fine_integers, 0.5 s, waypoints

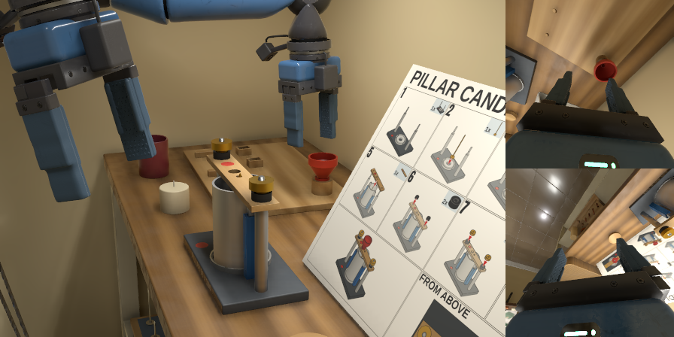R 342 -326 1082, 23 -10 -97, 49 87 3, 94. L 627 126 972, 5 -5 -100, 85 53 1, 63. Base. Camera 395 -861 1254, 13 94 -32, 99 -14 0
34246,-32640,108221,7395,27978,-500,9400,62748,12573,97186,14998,26870,-322,6333,0,0,0

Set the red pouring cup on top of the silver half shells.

34243,-32640,108220,7397,27980,-501,9400,65265,14784,95555,10786,28610,-478,6333,-2,-7,2
